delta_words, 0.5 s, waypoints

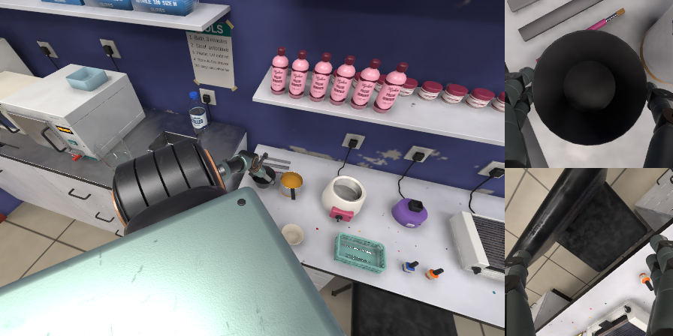R 545 643 -66, 0 100 0, -46 0 89, 126, tips 0 -75 146, 12 74 147, -12 74 147. L 51 839 664, 30 88 37, 72 4 -69, 115, tips 0 67 146, 12 -65 147, -12 -65 148. Camera 1676, 0 76 65, 100 0 0

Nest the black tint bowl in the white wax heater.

R right 0 tipaway 0 L right 0 close 22t500489502i500510501m500510501
